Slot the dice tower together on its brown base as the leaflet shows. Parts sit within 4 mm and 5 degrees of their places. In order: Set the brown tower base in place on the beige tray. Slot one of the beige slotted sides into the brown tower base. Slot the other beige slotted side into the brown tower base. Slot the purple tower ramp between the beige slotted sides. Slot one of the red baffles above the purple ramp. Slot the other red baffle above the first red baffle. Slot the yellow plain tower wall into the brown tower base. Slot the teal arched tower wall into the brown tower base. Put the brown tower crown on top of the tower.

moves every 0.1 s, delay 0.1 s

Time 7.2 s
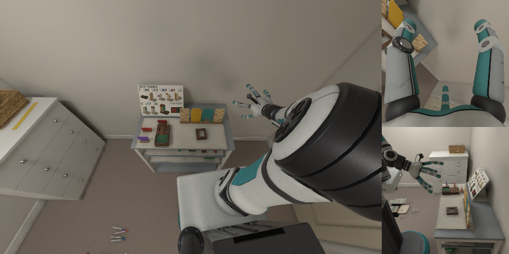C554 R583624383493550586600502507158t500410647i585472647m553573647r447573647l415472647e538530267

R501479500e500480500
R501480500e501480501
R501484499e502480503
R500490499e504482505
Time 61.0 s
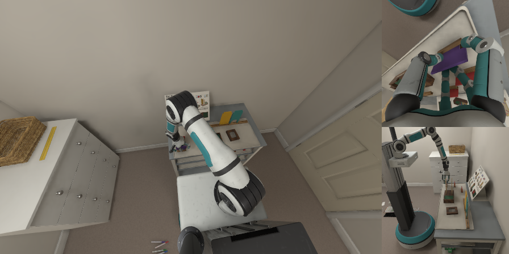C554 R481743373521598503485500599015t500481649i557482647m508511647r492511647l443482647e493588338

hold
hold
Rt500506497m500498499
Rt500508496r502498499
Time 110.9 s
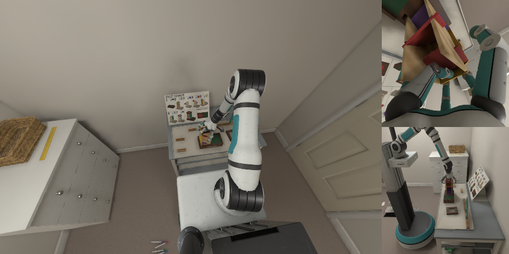C554 R526713391456590492411455487046t500515630i576475646m521533650r479533650l424476647e549569345

Rm504505500r496505500
Rm501502501r499502501
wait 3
R501498499
R501495500
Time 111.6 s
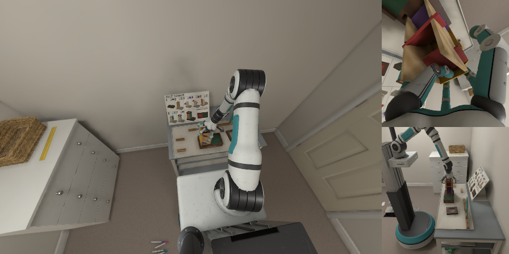C554 R526713391456590492411455487061t500515630i576475646m527542651r473542651l424476647e549569345

R502489500m501500499r499500499
R502483499m503501497r497501497
R502475500500501500500m505502497r495502497
R504470502500503500500m504502497r496502497
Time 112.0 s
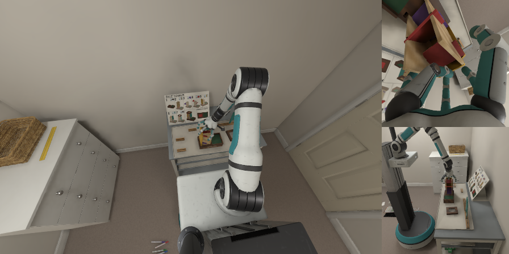C554 R526708391456590493411456487061t500515630i576475646m528542649r472542649l424476647e549566342

R512469505500508500500m502501498r498501498
R521470511500513500500
R533474518500518500500
R542480523500523500500
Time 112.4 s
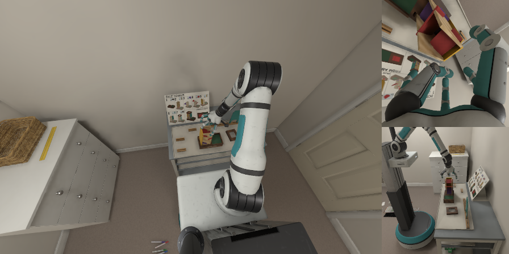C554 R533695395456590500410456500065t500515630i576475646m531543647r469543647l424476647e551558336

R549486527500526500500
R552491529500527499500
R552494530500527499500
R552496530500528499500
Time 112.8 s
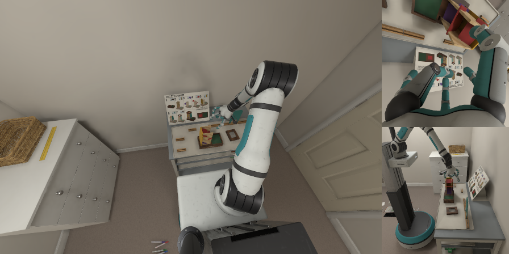C554 R554690408460590516417456535065t500515630i576475646m531543647r469543647l424476647e559557333

R552498529500528499500
R552500529500527499500
R552502530500527498500
R552504530500528498500
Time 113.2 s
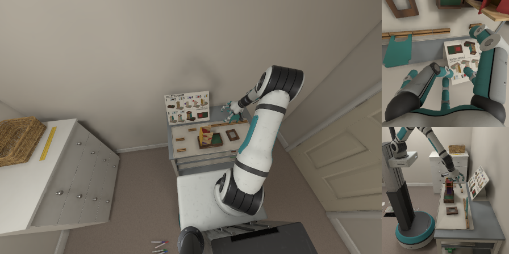C554 R578690422470591530438458566065t500515630i576475646m531543647r469543647l424476647e567561334

R550507529500528499500
R548511528500527499500
R542517524500523499500
R533522519500519499500
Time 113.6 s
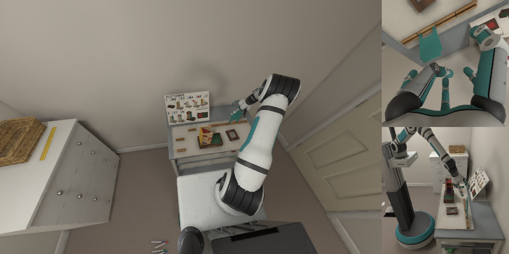C554 R600694435485591538470459586065t500515630i576475646m531543647r469543647l424476647e574571339

R521523513500514499500
R511522507501509499500
R504516502501504499500
R500509499
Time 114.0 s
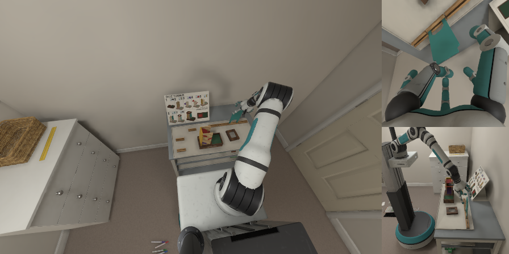C554 R609704440493591540486459590065t500515630i576475646m531543647r469543647l424476647e577582343

R499503499
hold
hold
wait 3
R498498498
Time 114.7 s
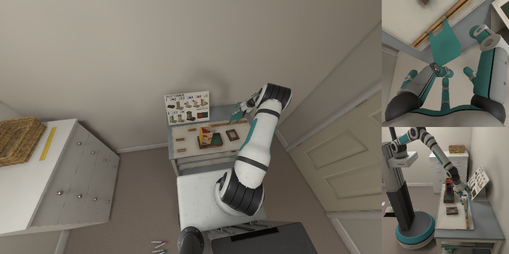C554 R609706441493591540486459590065t500515630i576475646m531543647r469543647l424476647e578584344

hold
hold
R499499499
hold
R499501499
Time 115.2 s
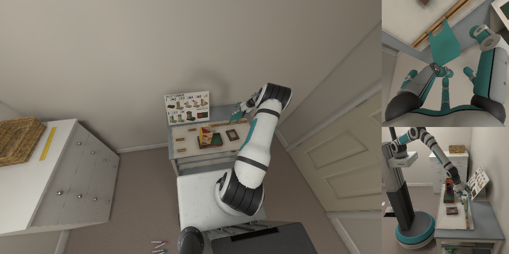C554 R608706440493591540486459590065t500515630i576475646m531543647r469543647l424476647e577584344

R500505499
R500512499
R499520499
R499523500
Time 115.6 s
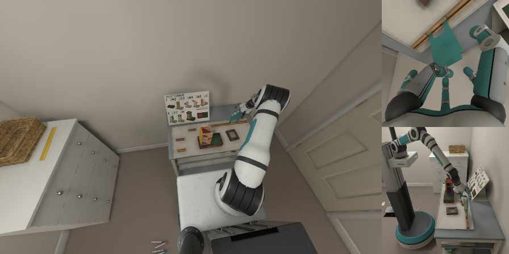C554 R608710441493591540486459590065t500515630i576475646m531543647r469543647l424476647e578586345

R499521502
R499514502
R499507502
R499501501
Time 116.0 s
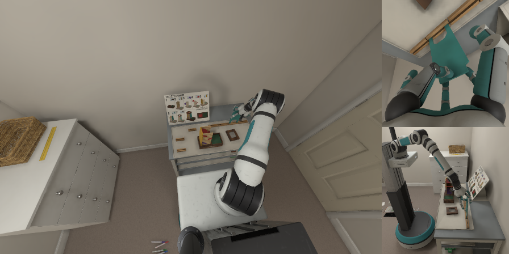C554 R608718442493591540486459590065t500515630i576475646m531543647r469543647l424476647e579593347

hold
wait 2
Rm494490500r506492500
Rm496494503r504494503
Rm496494503r504494503
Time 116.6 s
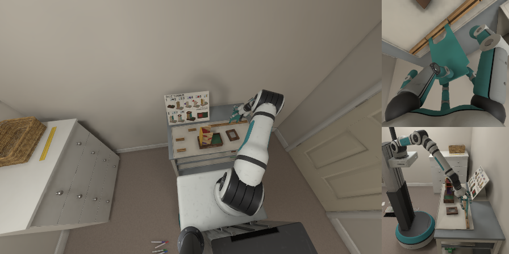C554 R608718442493591540486459590063t500515630i576475646m530542647r470542647l424476647e579594347

Rm496494502r504494502
Rm494491500r506491500
Rm493490499r507490499
Rm493490499r507490499
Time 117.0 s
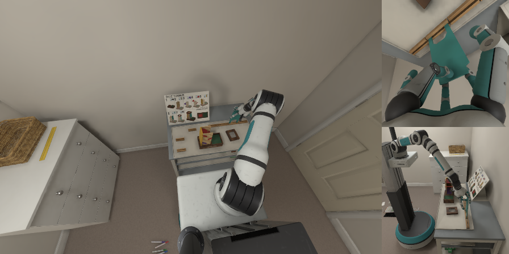C554 R608718442493591540486459590049t500515630i576475646m524533650r476534650l424476647e579594347

Rm493490498r507490498
Rm493490498r507490498
Rm492489497r507489498
Rm494490497
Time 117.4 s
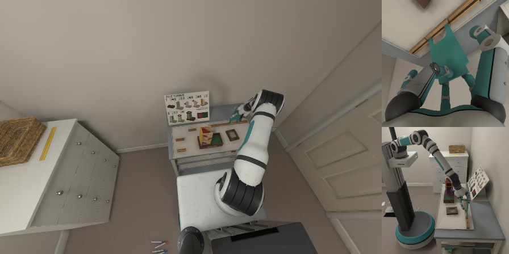C554 R608718442493591540486459590036t500514631i576475646m519526650r482527649l424476647e579594347

Rr504490497
Rt500502499m497492498r503491497
R499499499m498492498r502492497
R499496499
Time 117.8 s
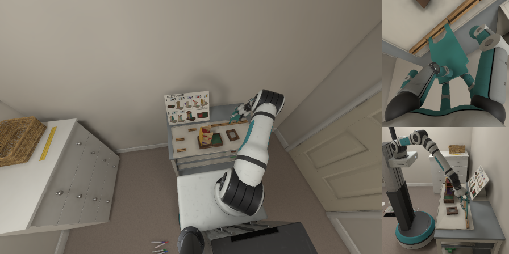C554 R608718442493591541486459590034t500514631i576475646m517525650r483525650l424476647e579594347

R499490498
R500483498
R500478498
R499473498499501500500
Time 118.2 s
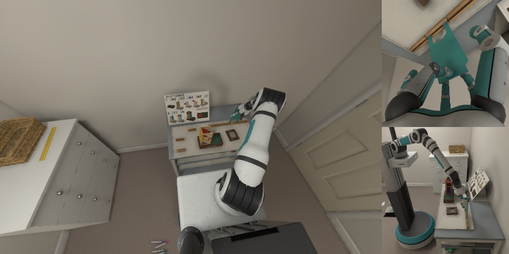C554 R608713442493591540486459590033t500514632i576475646m517525650r483525650l424476647e578591346

R496470496499504500500
R492469493499508499500
R486472488499513500500
R481475483498517500500
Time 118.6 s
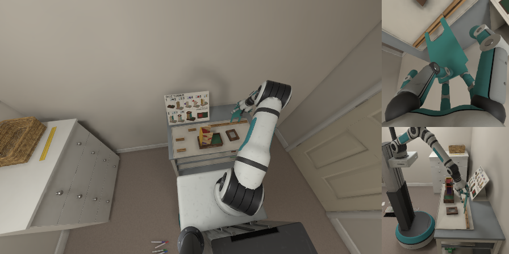C554 R606701440498592540494460592032t500513632i576475646m517524650r483524650l424476647e575581343

R478481480498519500500
R476486478498520500500
R475491478497520500500
R475493478498520501500
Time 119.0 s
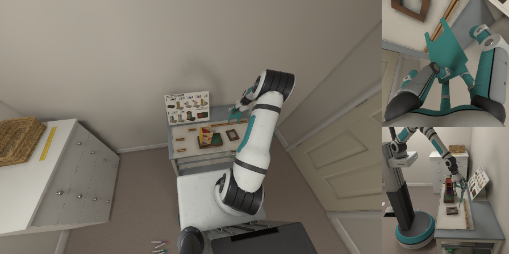C554 R597694431508593536520463591032t500513632i576475646m517524650r483524650l424476647e567567339

R475495478498520501500
R475495477498520501500
R474496476498521501500
R472497475498522502500
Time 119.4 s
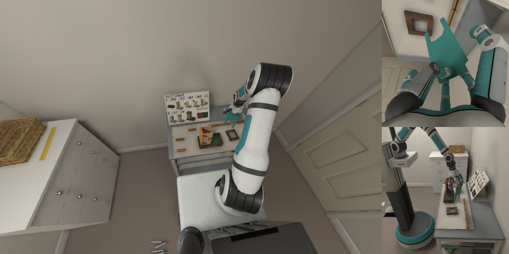C554 R586692422517594530547466581032t500513632i576475646m517524650r483524650l424476647e559560335

R469499472498525502500
R466501470498527502500
R462504468497530503500
R461507467498532503500
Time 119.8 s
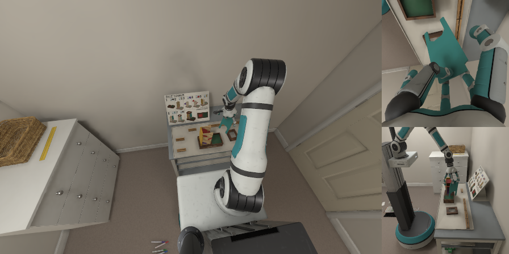C554 R572692410524595519575469559032t500513632i576475646m517524650r483524650l424476647e550555333

R463512470498530503500
R467517474499526503500
R474520481499520503500
R482521488499513502500
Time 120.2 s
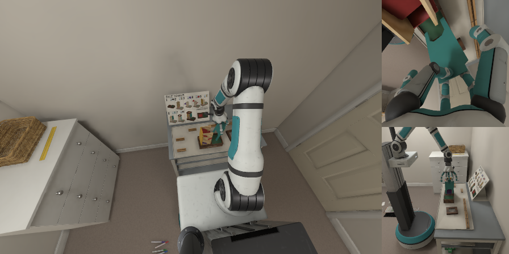C554 R556699397526596507594473523032t500513632i576475646m517524650r483524650l424476647e542555333

R489517494500507501500
R494512496
R498506498
R500502499
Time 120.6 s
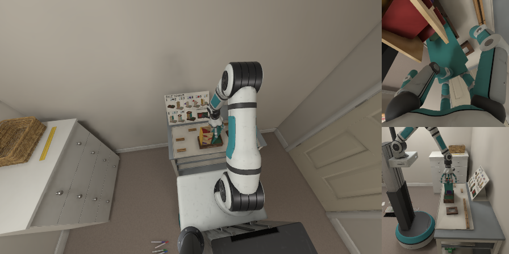C554 R552706395525597504596474514032t500513632i576475646m517524650r483524650l424476647e539559337

hold
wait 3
R501500499
R502500499
hold
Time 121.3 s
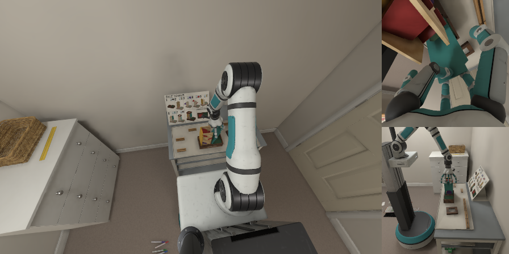C554 R552706395525597504596475515032t500513632i576475646m517524650r483524650l424476647e539559338

hold
hold
R499501498
R497503498
R495505498
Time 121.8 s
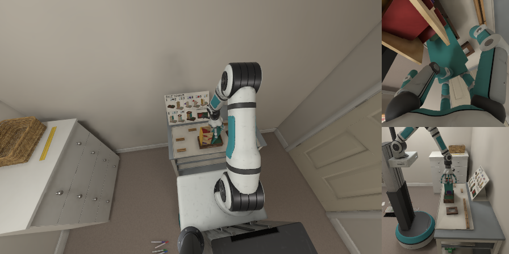C554 R551707395525597504596475515032t500513632i576475646m517524650r483524650l424476647e539560338

R495505498501500500500
R498505498
R500504498
R501502499
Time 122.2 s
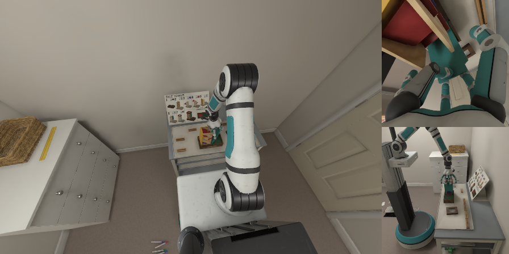C554 R550709394525597505596474515032t500513632i576475646m517524650r483524650l424476647e537561339

hold
R502500499
R503500500
R505500500
R507500500
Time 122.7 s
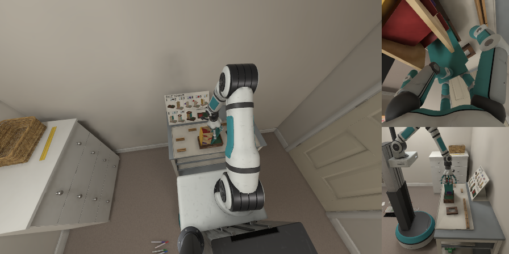C554 R550710395525597505596474515032t500513632i576475646m517524650r483524650l424476647e538561339

R507499500
hold
R500498499500500498500
R495499498501500495500
